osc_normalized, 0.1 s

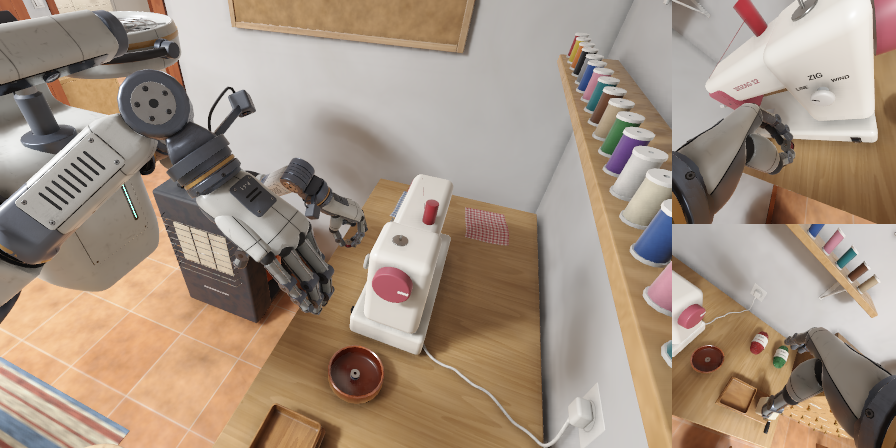R 529 -78 453, 0 0 -100, 100 0 0, 96, tips 15 -12 123, 21 106 124, 4 106 125, -13 107 122, -28 104 102. L 481 296 187, 5 3 -100, -84 -54 -6, 12, tips 15 -33 124, 24 -59 124, 5 -61 125, -10 -43 56, -22 -42 51. Camera 703 -331 774, -29 72 -63, 92 39 2

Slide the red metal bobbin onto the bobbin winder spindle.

[0.000, 0.000, 0.000, 0.000, 0.000, 0.000, -1.00, 0.000, 0.000, 0.000, 0.000, 0.000, 0.000, 0.000, 0.000, 0.000, 0.000, 0.000, 0.000, 0.000, 0.000, 0.000, 0.024, -0.034, 0.131, 0.001, 0.005, -0.066, 1.00, 0.000, 0.000, 0.000, 0.000, 0.000, 0.000, 0.000, 0.000, 0.000, 0.000, 0.000, 0.000, 0.000, 0.000, 0.000]
